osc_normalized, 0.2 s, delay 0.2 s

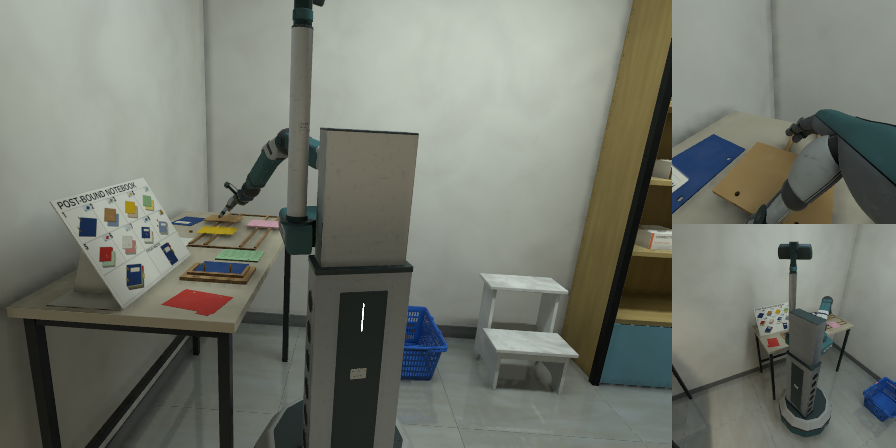R 768 390 51, 21 64 -74, 97 -23 7, 96, tips 15 -16 120, 21 110 122, 4 111 123. Base. Camera -1086 321 477, 94 -24 -25, -23 -97 6

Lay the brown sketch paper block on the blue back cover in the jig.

[0.003, 0.000, -0.027, 0.000, 0.000, 0.000, -1.00, 0.000, 0.000, 0.000, 0.000, 0.000, 0.000, 0.000, 0.000, 0.000, 0.000, 0.000, 0.000]
